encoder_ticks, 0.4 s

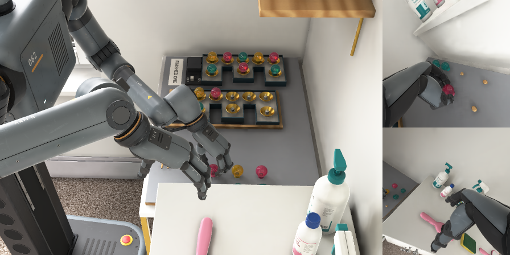R joints 71 111 -58 131 -93 61 -134, 450 -241 1161, -1 -1 -100, 100 1 -1, 96, tips 17 -13 122, 29 106 123, 6 107 125, -18 107 121. L joints 5 24 -42 109 5 -62 26, 489 58 830, 1 0 -100, -91 41 -1, 25, tips 17 -27 123, 25 -69 125, 6 -69 124, -13 -40 65. Torso joints 728. Camera 586 -766 1850, -13 68 -72, 99 15 -3
2858,3309,1385,3536,995,2744,519,96,17,-13,122,29,106,123,6,107,125,-18,107,121,2103,2317,1566,3289,2102,1347,2349,25,17,-27,123,25,-69,125,6,-69,124,-13,-40,65,728

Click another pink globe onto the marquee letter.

2858,3309,1385,3536,995,2744,519,96,17,-13,122,29,106,124,6,107,125,-18,107,121,2109,2343,1592,3357,2124,1285,2362,9,19,-45,118,24,-58,122,6,-58,121,-13,-40,60,728
